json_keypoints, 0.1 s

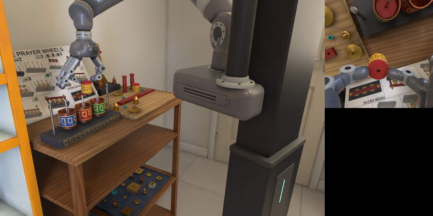R 591 248 145, 1 4 -100, 4 100 5, 35, tips 0 -31 158, 30 107 171, 0 27 161, -30 100 174. Base. Camera -381 669 396, 71 -62 -34, -65 -76 2
{"arm": {"points": [589.8, 242.3, 265.0, 589.9, 220.2, 143.9, 591.9, 275.2, 146.4], "thumb": [0.0, -31.3, 158.3], "index": [30.3, 106.5, 171.1], "middle": [0.0, 27.0, 160.6], "ring": [-30.3, 100.1, 174.2]}, "base": [0.0, 0.0, 0.000]}

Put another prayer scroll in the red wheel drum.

{"arm": {"points": [547.9, 267.4, 287.6, 545.2, 253.0, 166.8, 552.6, 292.3, 168.6], "thumb": [0.0, -26.1, 156.2], "index": [30.3, 103.7, 172.2], "middle": [0.0, 18.4, 157.1], "ring": [-30.3, 97.9, 175.2]}}
